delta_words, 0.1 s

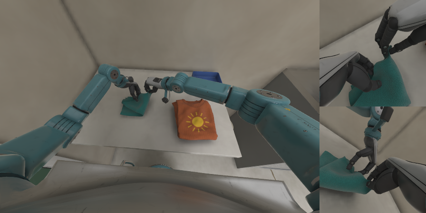R -62 470 426, -31 93 21, -76 -37 53, 0, tips 17 41 123, 22 56 125, 4 53 123. L -134 508 407, 29 88 -37, -15 -34 -93, 27, tips 15 -26 124, 21 -67 125, 4 -69 125. Base. Head 5 56. Camera 1401, 0 83 56, 100 0 0

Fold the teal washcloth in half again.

Rt502521490i499484493m500495497 L left 2 near 6 tipaway 0 close 10t500496500i500504500m500505500 E500500
